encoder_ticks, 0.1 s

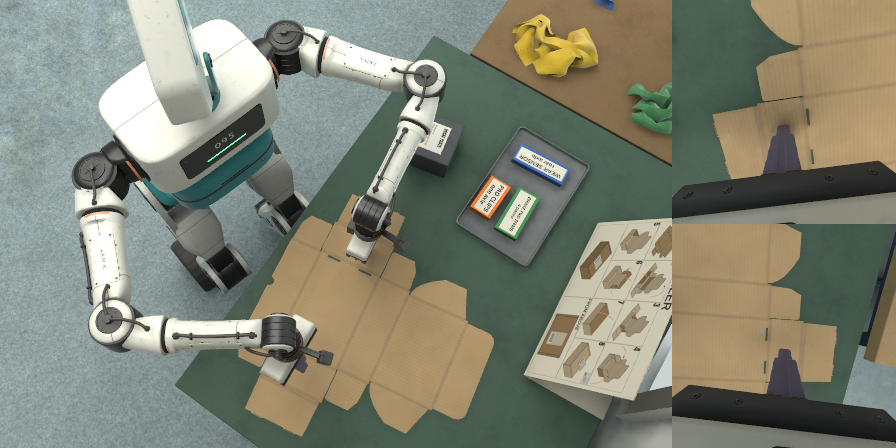R joints 94 30 -90 80 88 -88 30, 568 -158 882, 13 1 -99, 34 -94 3, 0. L joints 93 34 -98 102 92 -83 91, 450 134 817, 0 0 -100, 41 -91 0, 0. Torso joints 275. Base. Camera 773 -208 2346, -26 20 -94, 64 77 -1
3122,2390,1030,2960,3049,1048,2389,0,3110,2440,928,3207,3090,1103,3089,0,275,0,0,2048

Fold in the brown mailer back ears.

3078,2362,1008,2895,3038,1089,2310,0,3098,2440,922,3206,3076,1116,3088,0,276,0,0,2048
